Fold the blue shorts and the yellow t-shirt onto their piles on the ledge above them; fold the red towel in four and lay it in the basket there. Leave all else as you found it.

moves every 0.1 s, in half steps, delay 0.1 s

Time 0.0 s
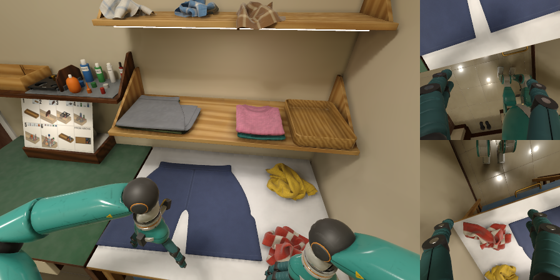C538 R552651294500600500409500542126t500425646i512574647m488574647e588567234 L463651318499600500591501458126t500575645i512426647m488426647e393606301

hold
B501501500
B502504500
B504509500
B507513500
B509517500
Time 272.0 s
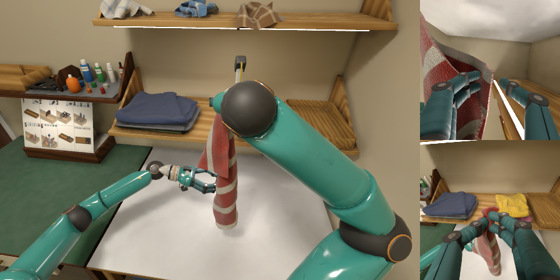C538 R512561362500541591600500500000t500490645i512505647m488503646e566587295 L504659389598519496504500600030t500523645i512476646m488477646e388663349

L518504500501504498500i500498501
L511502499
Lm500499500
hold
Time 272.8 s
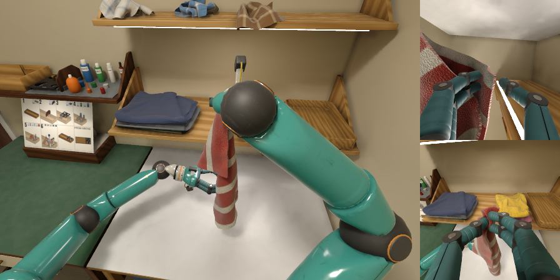C538 R512561362500541591600500500000t500490645i512505647m488503646e566587295 L508660389598518492508500600031t500524645i512476647m488476647e394663349

hold
Lt500496500i500504500m500504500
Lt500495500i500505500m500505500
Lt500495500i500505500m500505500
Lt500495500i500505500m500505500
Lt500495500i500505500m500505500
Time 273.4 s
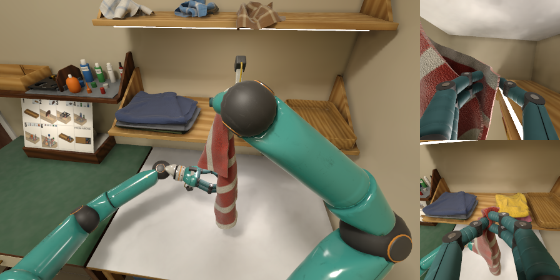C538 R512561362500541591600500500000t500490645i512505647m488503646e566587295 L508660389598518492508500600021t500519645i512481647m488481647e394663349

Lt500495500i500505500m500505500
Lt500495500i500505500m500505500
Lt500495500i500505500m500505500
Lt500495500i500505500m500505500
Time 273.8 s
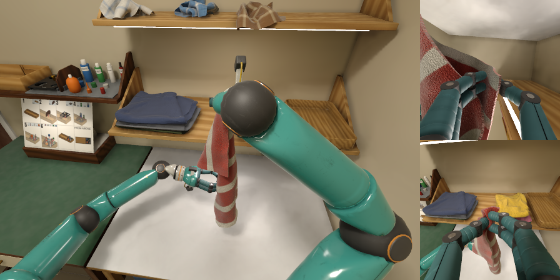C538 R512561362500541591600500500000t500490645i512505647m488503646e566587295 L508660389598518492508500600010t500513645i512487647m488487647e394663349

Lt500495500i500505500m500505500
Lt500495500i500505500m500506500
Lt500495500i500505500m500506500
Lt500494499i500506499m500507499
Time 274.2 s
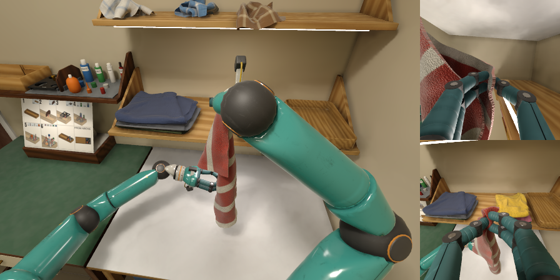C538 R512561362500541591600500500000t500490645i512505647m488503646e566587295 L508660389598518492508500600002t500510646i512491647m488491648e394663349

Lt500498499i500507499m500508499
Li500508498m500508498
Lt500496498i500506498m500505498
Lt500484493i500510495m500511494
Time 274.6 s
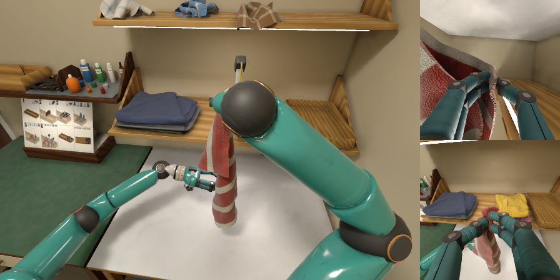C538 R512561362500541591600500500000t500490645i512505647m488503646e566587295 L508660389598518492508500600001t500512647i512493648m488494649e394663349

Lt500474487i500518491m500519490
Lt500467480i500524486m500525485
Lm500525486
hold
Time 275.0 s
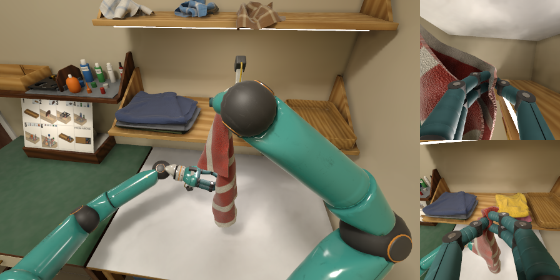C538 R512561362500541591600500500000t500490645i512505647m488503646e566587295 L508660389598518492508500600000t500510647i512493648m488494648e394663349

hold
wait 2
R503500500499494494500 L483496502502500504500
R507502498498490490500 L466494503505498509500
R510506498495490488500 L458490501507496514500
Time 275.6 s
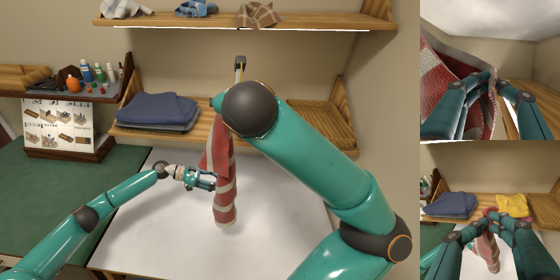C538 R513561362499541591600498502000t500490645i512505647m488503646e567587294 L507660389598519492508499600000t500510647i512493648m488494648e392663349

R511508499493488486500 L456488500506496515500
R511510499493486486500 L452488502507496516500
R511512499494486485500 L449488499509496518500
R511516499493484484500 L444484498509496518500
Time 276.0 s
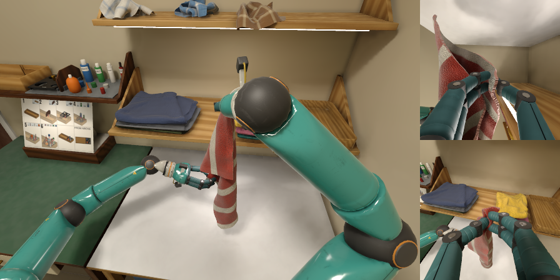C538 R515563361495546589599489511000t500490645i512505647m488503646e569589293 L497658389595530497505495600000t500510647i512493648m488494648e382656351

R511518499493482484500 L442482499509496518500
R514520499494482482500 L439480499509496520500
R514522499492482481500 L439480496511496522500
R514524499491482480500i500479488 L436478497512496523500
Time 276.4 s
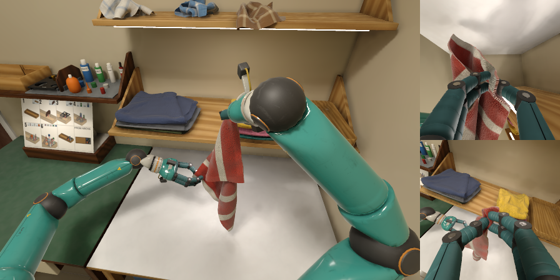C538 R517567361490551586594477525000t500490645i512505646m488503646e571591291 L484654389590543502503488599000t500510647i512493648m488494648e370646350

R511528499489480478500 L434476495512494523500
R513534500489478478500 L431474493511494524500
R514540499489478478500 L431474490511494524500
R515544497491478477500 L432472488513494526500
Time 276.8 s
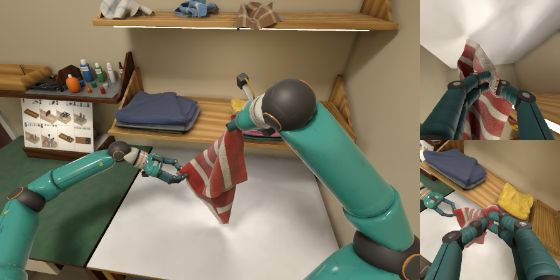C538 R520574361486559580584465541000t500490645i512505646m488503646e573594290 L469650387581558511502480598000t500510647i512493648m488494648e360635347

R513548497491478477500 L432470488513494526500
R513550500491478477500 L433468487513494526500
R513554500489478478500 L435468485513496526500
R511554499489478478500 L437468485513496526500
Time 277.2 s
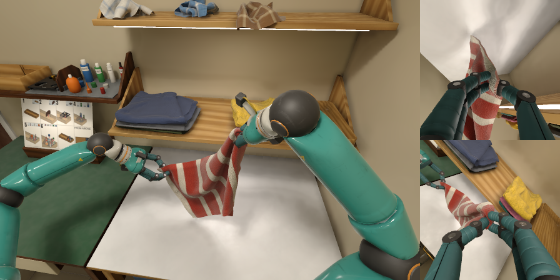C538 R523585360484567573569455557000t500490645i512504646m488503646e576598288 L454643385567571521502471596000t500510647i512494647m488494648e351624342

R510554498491480477500e510510488 L440470485511494524500
R510554498491480477500 L446470484512494523500
R508552499489478478500 L449468484512494523500
R509552502491480480500 L453468485511494524500
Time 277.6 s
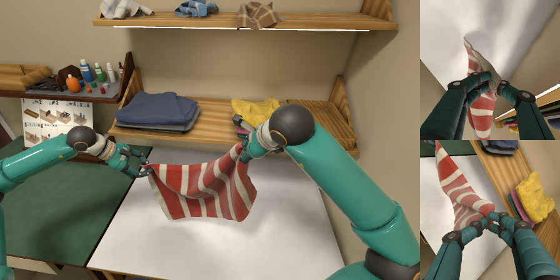C538 R525597360486575565550449570000t500490645i512504646m488503646e579601286 L440637381552580530504462593000t500510647i512494647m488494647e346616337

R509552502491482480500 L457470483511494524500
R507552498491482482500 L461472484511496522500
R506550499491482482500 L463472485510496519500
R506548499493484484500 L466472485509496518500
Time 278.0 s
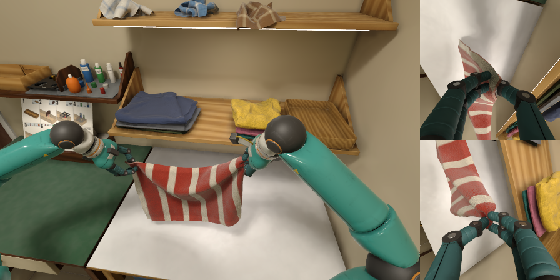C538 R527609360488581558532448579000t500490645i512504646m488503646e580604285 L430630378536584539507455589000t500510647i512494647m488494647e344609334

R504544501494486485500 L470474486507496516500
R504540501494486485500 L475476487507496516500
R503536500495488488500 L478480489506496515500e502478491
R501522498e502500494 L487488494504498508500
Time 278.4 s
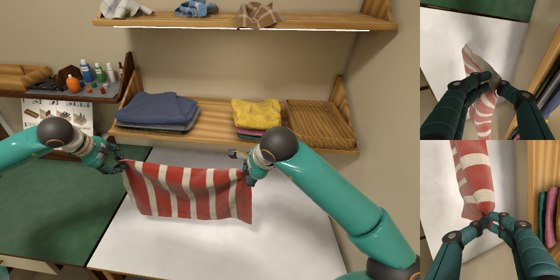C538 R528619360492585552516449585000t500490645i512504646m488503646e581606285 L423624375524586546511451586000t500510647i512494647m488495647e344605332

R501506498498498499500 L495496496
hold
hold
hold
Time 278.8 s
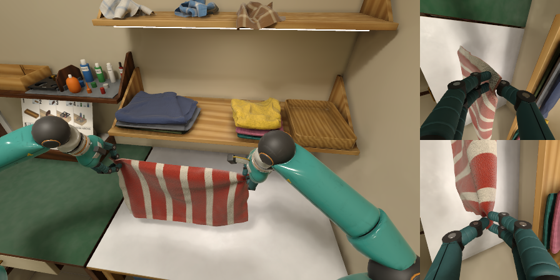C538 R528621360493586551512450586000t500490645i512504646m488503646e581606285 L421623374521586547512450586000t500510647i512494647m488495647e344603331

hold
hold
hold
hold
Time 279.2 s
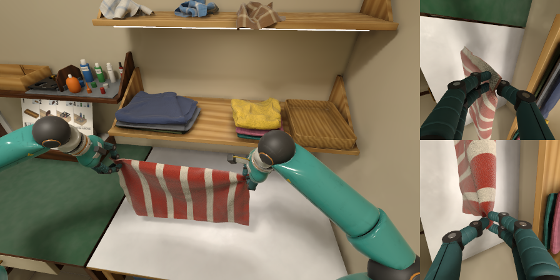C538 R528621360493586551512450586000t500490645i512504646m488503646e581606285 L421623374521586547512450586000t500510647i512494647m488495647e344603331

hold
hold
hold
hold
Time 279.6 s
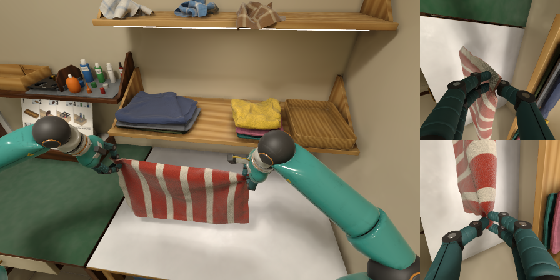C538 R528621360493586551512450586000t500490645i512504646m488503646e581606285 L421623374521586547512450586000t500510647i512494647m488495647e344603331

hold
hold
hold
hold
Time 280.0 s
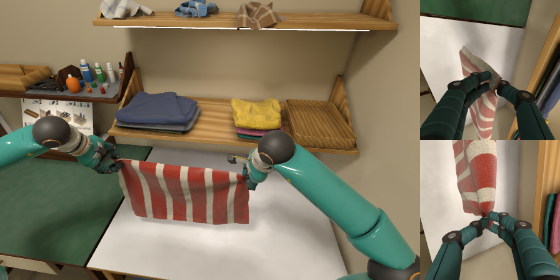C538 R528621360493586551512450586000t500490645i512504646m488503646e581606285 L421623374521586547512450586000t500510647i512494647m488495647e344603331

hold
hold
hold
hold
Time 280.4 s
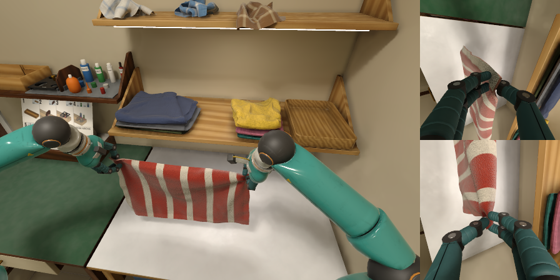C538 R528621360493586551512450586000t500490645i512504646m488503646e581606285 L421623374521586547512450586000t500510647i512494647m488495647e344603331

hold
hold
hold
hold
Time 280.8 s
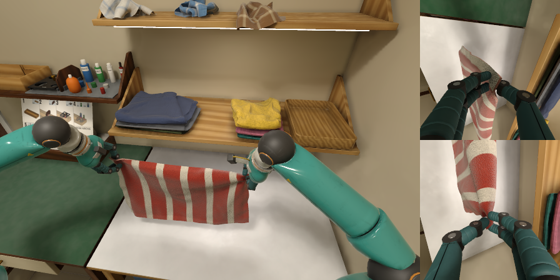C538 R528621360493586551512450586000t500490645i512504646m488503646e581606285 L421623374521586547512450586000t500510647i512494647m488495647e344603331

hold
hold
hold
hold
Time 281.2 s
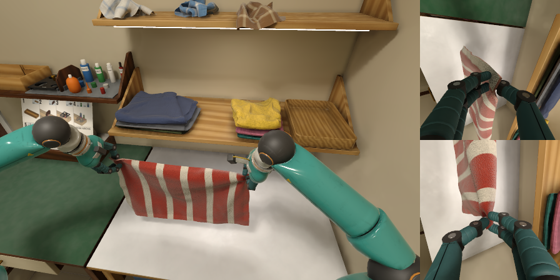C538 R528621360493586551512450586000t500490645i512504646m488503646e581606285 L421623374521586547512450586000t500510647i512494647m488495647e344603331

hold
hold
hold
hold
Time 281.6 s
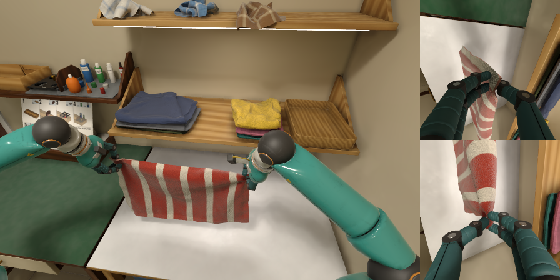C538 R528621360493586551512450586000t500490645i512504646m488503646e581606285 L421623374521586547512450586000t500510647i512494647m488495647e344603331

hold
hold
hold
hold
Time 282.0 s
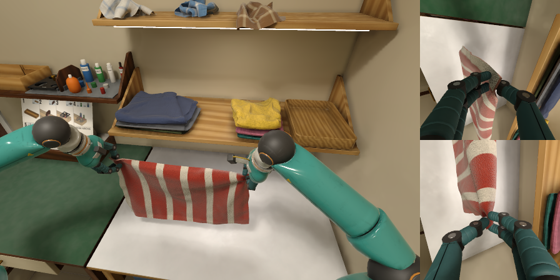C538 R528621360493586551512450586000t500490645i512504646m488503646e581606285 L421623374521586547512450586000t500510647i512494647m488495647e344603331

hold
hold
R501504508 L501500508
R503510515 L502500517499500502500
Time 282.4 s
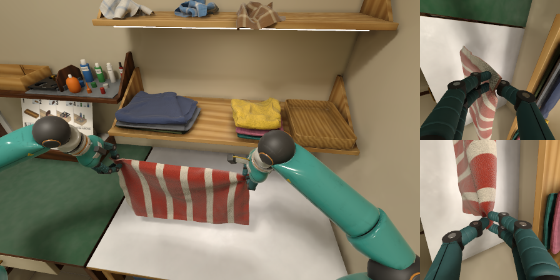C538 R528621360493586551512450586000t500490645i512504646m488503646e581606285 L421623374521586547512450586000t500510647i512494647m488495647e344603331

R504512521498500499500 L502502520
R505512522 L502502520497500500500
R505512522497500500500 L501504521
R505514522 L501504521
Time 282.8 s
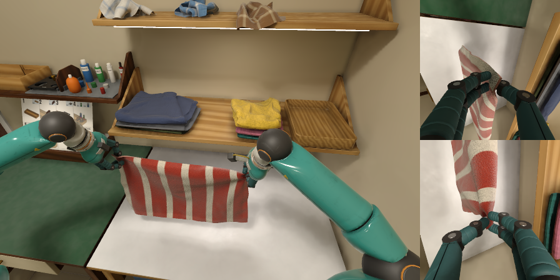C538 R529624364493586550512451586000t500490645i512504646m488503646e580607287 L422623378520587545512452587000t500510647i512494647m488495647e346603333

R507516523497500500500 L501506524497498500500
R507516523 L503508525
R505518525 L503510525
R504520527497500500500m500480489 L503510525499500502500
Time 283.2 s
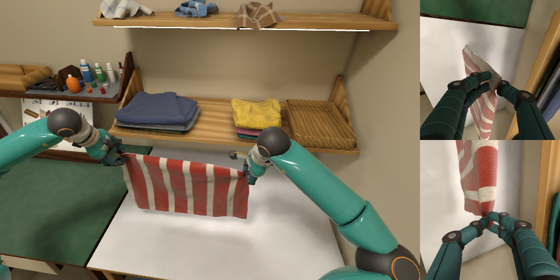C538 R530627370493587548512453587000t500490645i512504646m488503646e579608290 L422625384520587544512453588000t500510647i512494647m488495647e347604335

R504520527 L503510525497500500500
R504520527497500500500 L503512525497500500500
R505522525497500500500 L503514525497500500500
R507524526497500500500 L503516528497500500500
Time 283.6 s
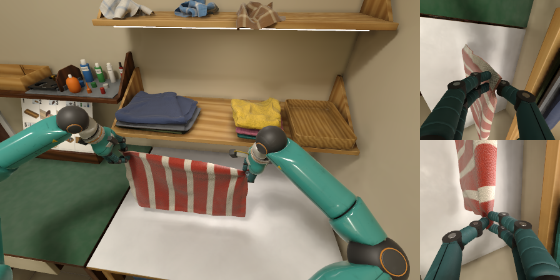C538 R531632375492588546512455588000t500490645i512504646m488503646e578610294 L423628389519589542512455589000t500510647i512494647m488495647e350606337

R506526528497500500500 L502518530497500500500
R506528531494500501500 L503520531496500502500
R505530532494500501500 L505524532494500501500
R506532531494500501500 L503530531494500501500
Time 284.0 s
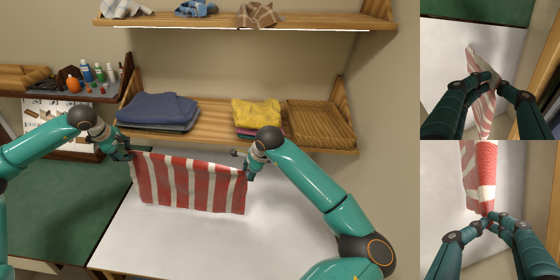C538 R532638382492590543512458590000t500490645i512504646m488503646e576613299 L423632396519590539512458590000t500510647i512494647m488495647e353608339

R505532525494500501500 L503534525494500501500
R505532517493500499500 L500534518494500501500
R500532500489500501500 L499532502489500501500
R498530483485500503500e499500502 L498532483485500503500
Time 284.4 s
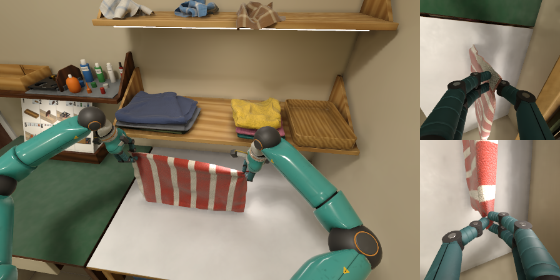C538 R533645386491592538512463592000t500490645i512504646m488503646e574615303 L424639401519592534513463592000t500510647i512494647m488494647e355611342

R497528472485500503500 L497528472485500503500
R497524466486500501500 L494524467486500501500
R495524465486500501500 L494524464486500501500
R495520468486500501500 L494522464487500503500
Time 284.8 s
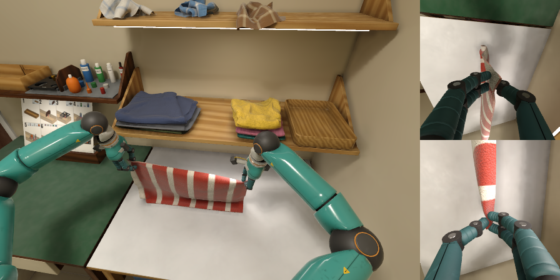C538 R532651380490596527513474596000t500490645i512504646m488503646e575616303 L423646394517596523513474596000t500510647i512494647m488494647e355613342

R495520468489500501500 L494520464487500503500
R497520466489500501500 L494520464489500501500
R497520466489500501500 L494522464489500501500
R497520469490500502500 L495522465489500501500
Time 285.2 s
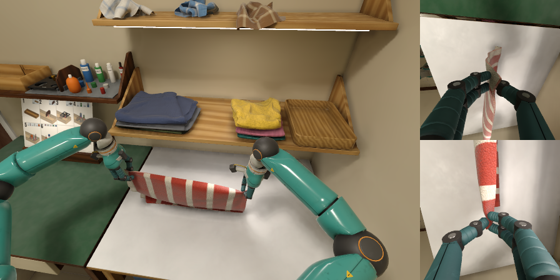C538 R532656373489598519513483598000t500490645i512504646m488503646e576617301 L422650386516598515514483598000t500510647i512494647m488494647e352614341

R496522471490500502500 L495522468492500501500t500469481
R496524471492500501500 L495524468492498501500
R496524471493500499500 L494524469492500501500
R497524472493498502500 L496524471493500502500
